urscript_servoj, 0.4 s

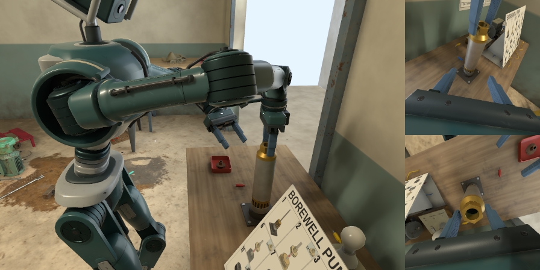R joints 106 19 -110 82 -73 78 63, 508 -70 262, 0 -1 -100, 7 100 -1, 55. L joints 55 54 -75 127 -132 36 22, 430 47 221, 45 -70 -55, -84 -54 0, 72. Torso joints 456. Base. Camera 268 -746 633, 6 90 -44, 100 -6 1
servoj([1.8464, 0.3314, -1.9147, 1.4376, -1.2773, 1.3688, 1.1010]) # right
rq_move(128) # right
servoj([0.9582, 0.9404, -1.3086, 2.2081, -2.3076, 0.6307, 0.3790]) # left
rq_move(88) # left
set_torso([0.456])
set_base([0.000, 0.000, 0.0000])

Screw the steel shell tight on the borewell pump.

servoj([1.7943, 0.3504, -1.8380, 1.4437, -1.3417, 1.4139, 0.2408]) # right
set_base([0.000, 0.000, 0.0001])
